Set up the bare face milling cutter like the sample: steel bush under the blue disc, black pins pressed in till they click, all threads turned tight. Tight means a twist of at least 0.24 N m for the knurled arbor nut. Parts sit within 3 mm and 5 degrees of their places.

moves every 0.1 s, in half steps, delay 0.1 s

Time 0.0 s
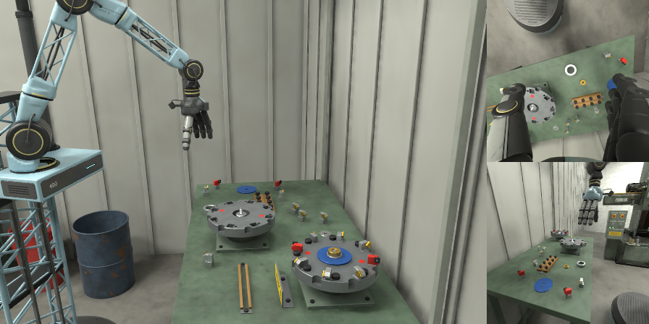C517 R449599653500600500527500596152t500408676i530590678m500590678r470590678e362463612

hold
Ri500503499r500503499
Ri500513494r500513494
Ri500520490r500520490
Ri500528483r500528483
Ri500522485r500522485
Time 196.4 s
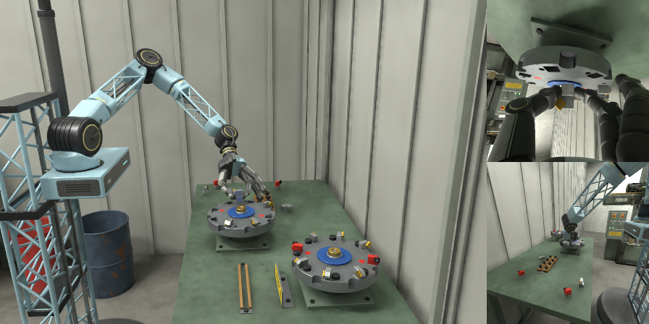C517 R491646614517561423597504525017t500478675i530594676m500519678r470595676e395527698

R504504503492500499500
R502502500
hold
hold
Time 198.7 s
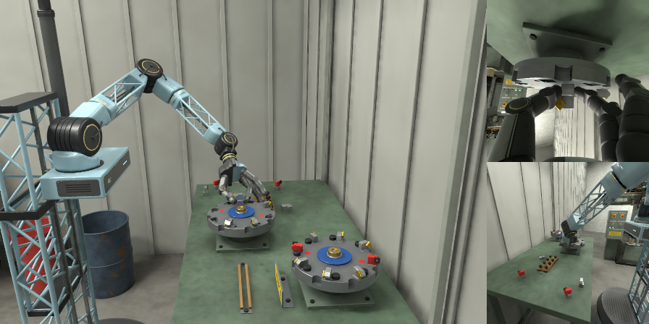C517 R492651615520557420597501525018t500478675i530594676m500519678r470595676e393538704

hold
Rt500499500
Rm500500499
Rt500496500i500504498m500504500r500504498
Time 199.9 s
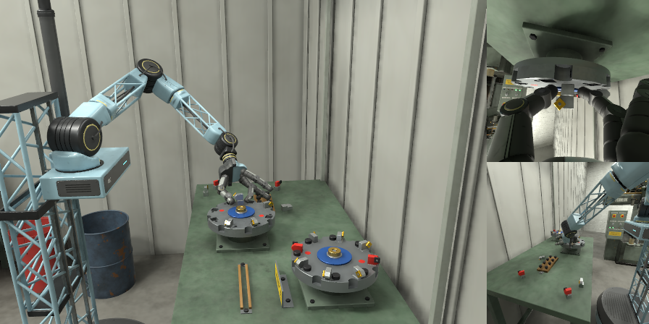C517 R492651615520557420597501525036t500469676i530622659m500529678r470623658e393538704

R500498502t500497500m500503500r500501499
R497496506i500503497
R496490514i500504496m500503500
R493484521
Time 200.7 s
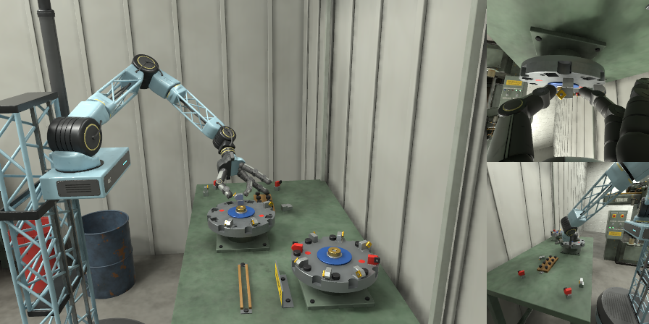C517 R490645622520560422597500525042t500466676i530621660m500532678r470624657e388530702

R495460509531496506500t500501500i500503497m500499500e496406455
R499464494537496507500e511394437
R502468484541496508500e525390423
R503472476543496508500i500503497e535390408
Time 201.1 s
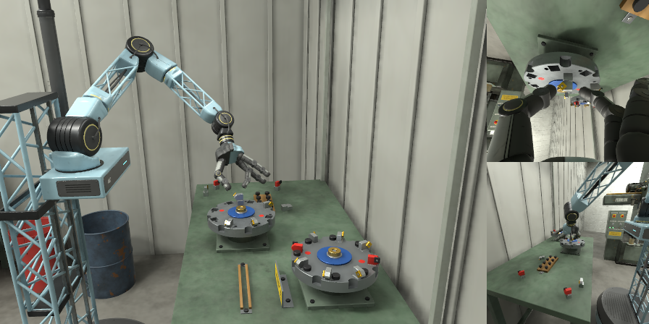C517 R489638623519576438596499528041t500467676i530620661m500531678r470624657e388515694

R504476472543496508500e545394393
R504482470543496508500i500503497e550400382
R504488470541496508500i500503497e550414382
R504492470537498507500i500503497e550432388
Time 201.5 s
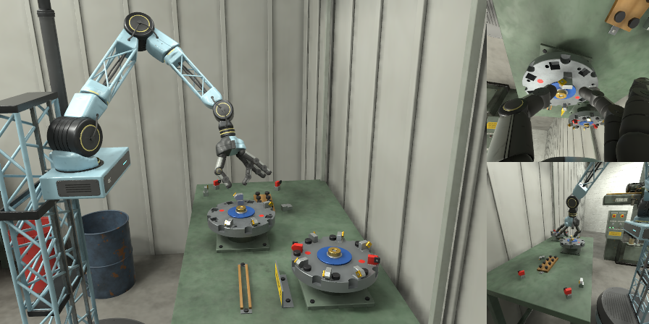C517 R490633619516592465595495530041t500467676i530619662m500531678r470624657e397492673

R505496475535498507500i500503497e547448393
R505500475535496507500i500503497e546460399
R504504474533496507500e547470407
R503506476530498504500i500505496e543478419
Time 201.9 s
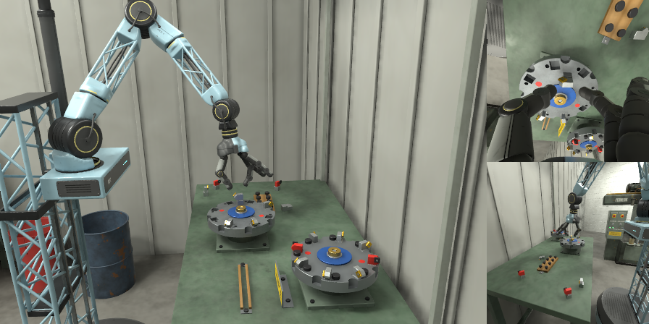C517 R491633613511599493595492531041t500467676i530616665m500531678r470624657e409479646

R502508484520498503500i500506495e533486436
R501506490512498502500
Ri500505496
Ri500505496
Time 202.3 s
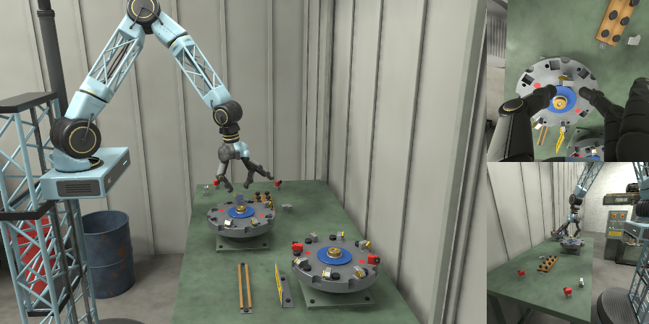C517 R492634610510599503595490531041t500467676i530619662m500531678r470624657e414477636

Ri500505496
Ri500503497
R500504500500502500500
R500514502500504500500
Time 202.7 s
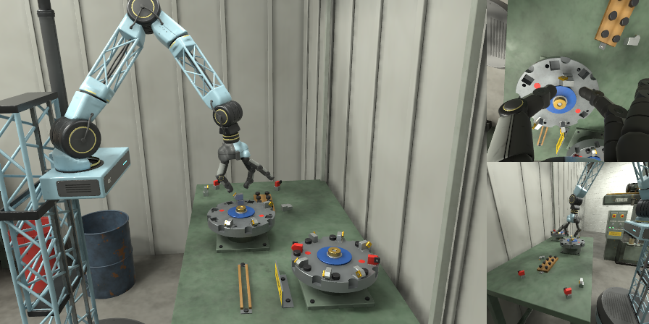C517 R492634611510599503595490530041t500467676i530623658m500531678r470624657e414477636

R500524502500506500500
R500532500500506500500
R500534500500504500500t500503500m500498500
R500528500500502500500t500505500m500495500
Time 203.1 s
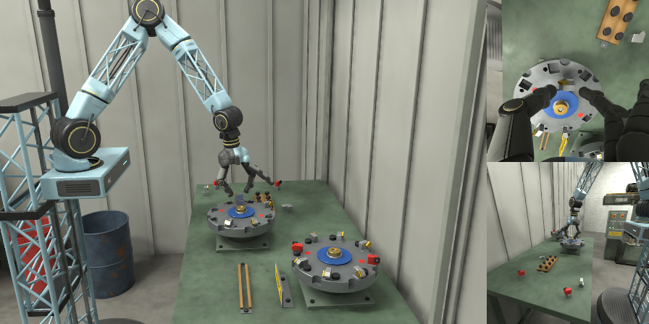C517 R492640611510600503596490527041t500467676i530624657m500531678r470624657e417480637

R500520502t500505500
R498512500t500505500m500495500
Rt500505500m500495500
R500502500t500502500m500500501
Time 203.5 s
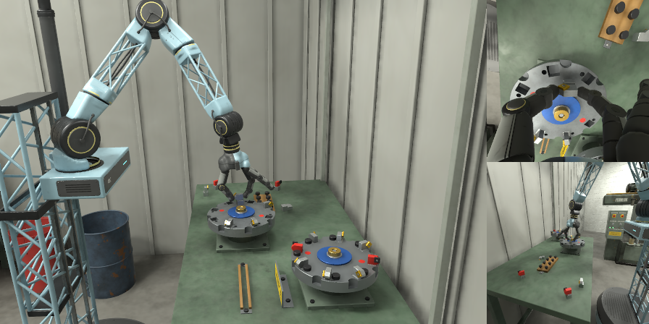C517 R491644611510600502596490526031t500472676i530624657m500526678r470624657e420482637

Rt500506498i500498502m500490497r500498502
Rt500515495i500493506m500476491r500495505
Rt500523490m500465483r500493506
Ri500492506m500466484r500492506
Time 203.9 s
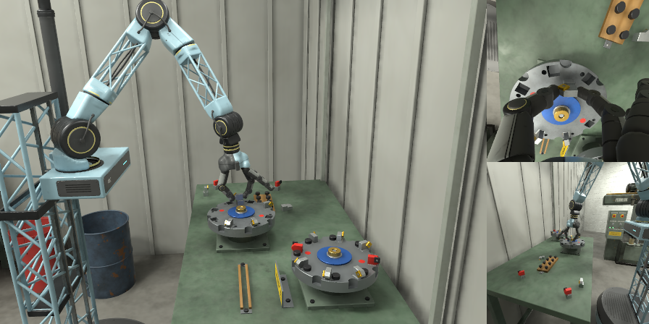C517 R492644611510600503596490526027t500474676i530621660m500524678r470622659e421482637

R500498500t500524490i500492506m500465484r500492506
R500492500i500492506r500492506
R500484500t500523491i500492505r500492505
R495474493i500492505r500492505
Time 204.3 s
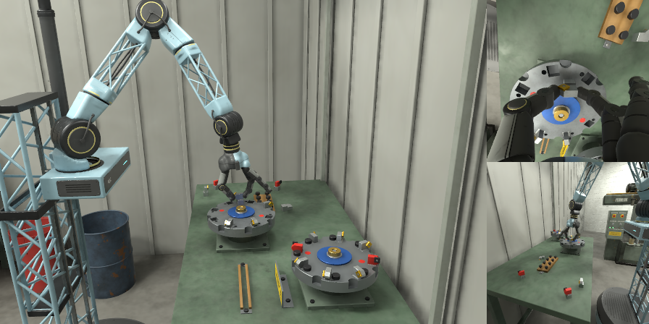C517 R492643611510600503596490526026t500474675i530612667m500524677r470612667e420482637

R488462484500498500500i500492505r500492505
R476458467500494500500i500492505r500492505
R463464448500492500500i500492504r500492505e471466464
R451474433500490500500e476468454
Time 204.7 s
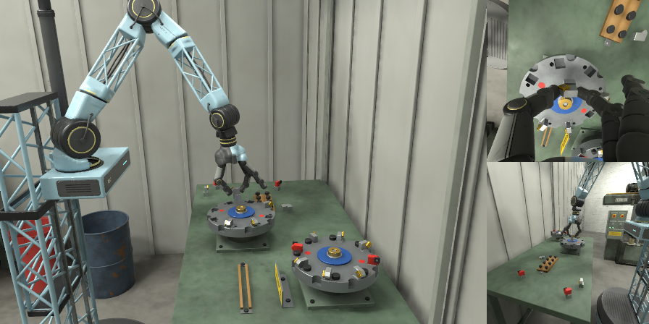C517 R488636606510599503595490529026t500474675i530602673m500524677r470602673e415477634

R444482426500488502500e479470445
R444492424500488502500i500496501r500499500e486474440
R446502424500488500500e494482443
R454514435500490500500
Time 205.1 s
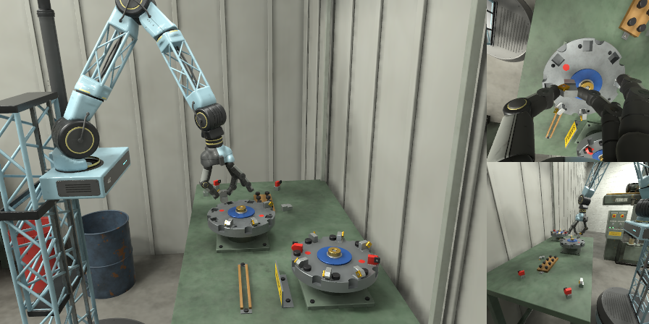C517 R476633590509599504592490537026t500474675i530596676m500524677r470598676e410470622

R462524450500492500500r500498500
R478530469
R490530486r500497501
R496524497
